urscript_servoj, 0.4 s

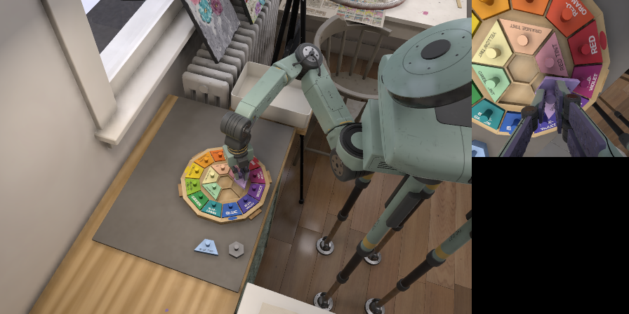R joints 63 109 -77 126 -63 90 126, 572 32 92, -8 0 -100, -86 -50 6, 12. Torso joints 591. Base. Camera 492 725 1172, 8 -57 -82, -99 -16 2
servoj([1.0913, 1.8979, -1.3489, 2.2078, -1.1078, 1.5755, 2.1953])
rq_move(229)
set_torso([0.591])
set_base([0.000, 0.000, 0.0000])

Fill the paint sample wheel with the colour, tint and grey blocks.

servoj([1.0579, 1.8880, -1.4108, 2.2001, -1.1297, 1.5323, 2.2694])
rq_move(254)
set_base([0.000, 0.000, 0.0001])
